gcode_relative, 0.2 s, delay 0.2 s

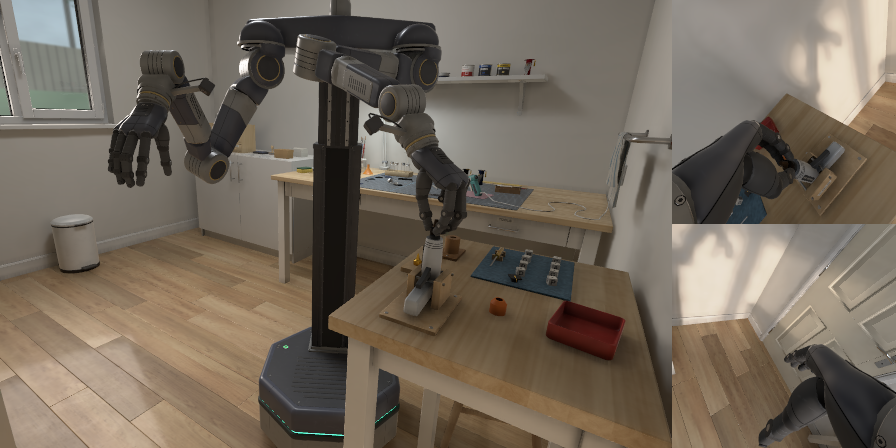R 473 -339 212, 0 0 -100, 100 0 0, 96, tips 15 -12 123, 21 106 124, 4 106 125, -13 107 122, -28 104 102. L 540 199 151, 0 -1 -100, -74 -67 1, 8, tips 15 -35 123, 24 -57 125, 5 -58 125, -10 -43 56, -22 -42 51. Base. Camera 1178 45 335, -96 -3 -28, -4 100 3

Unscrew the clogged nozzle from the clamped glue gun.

T2 G91 G1 X0.0 Y0.0 Z0.0 A0.1 B-0.2 C-3.6 S0.0
T2 M100 (thumb) -1.5 15.2 5.1
T2 M100 (index) 1.4 -9.1 3.5
T2 M100 (middle) 0.1 -7.9 3.2
